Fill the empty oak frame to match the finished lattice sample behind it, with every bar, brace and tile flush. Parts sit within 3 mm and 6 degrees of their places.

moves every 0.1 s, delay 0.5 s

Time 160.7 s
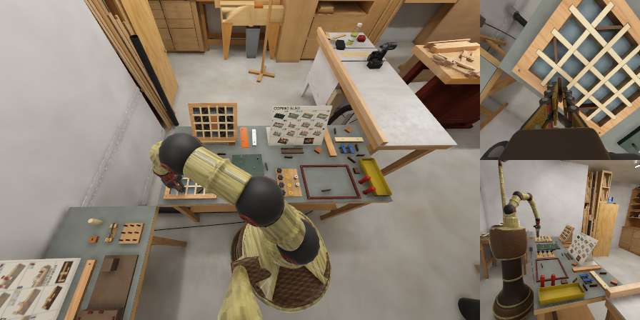C560 R408742335501600499571500571007e464590302

hold
hold
R503498499
hold
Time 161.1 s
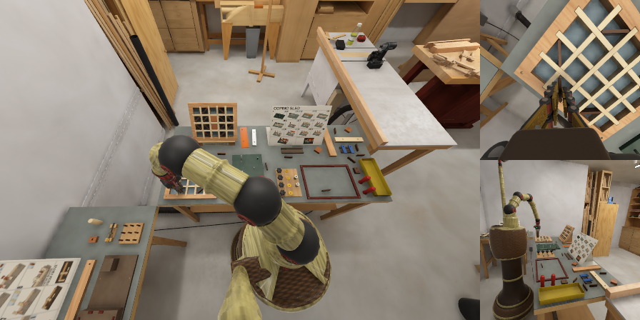C560 R407744335500600499570501571007e463591302

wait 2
R501500500
R502503500
R502504500
R502504499
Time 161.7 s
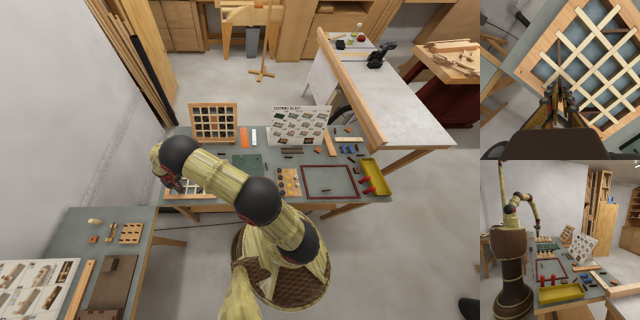C560 R407744335500600499570501571007e463591302

R501505499
R501506499
R501507499
R501506499
hold
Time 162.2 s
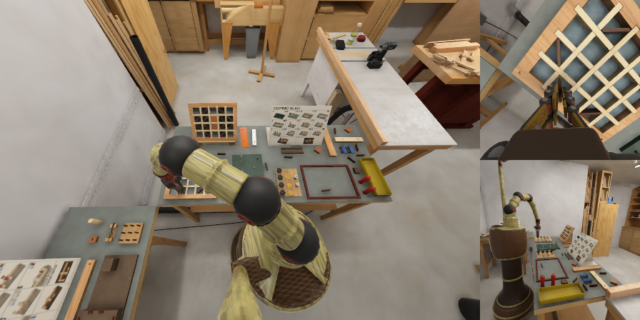C560 R407746335500600499570501571007e463593303

hold
hold
hold
hold
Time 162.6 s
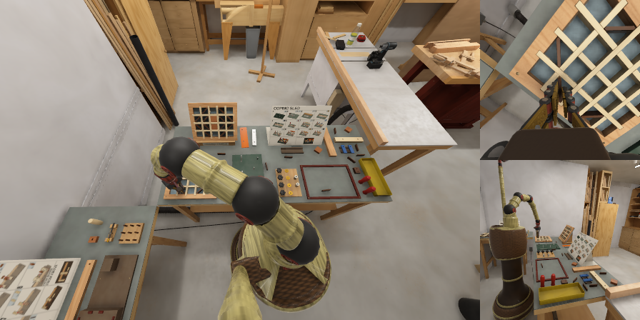C560 R407749335501600499570500571007e462595303

R501498500500500500510
R501498500500500500507
hold
R502498499
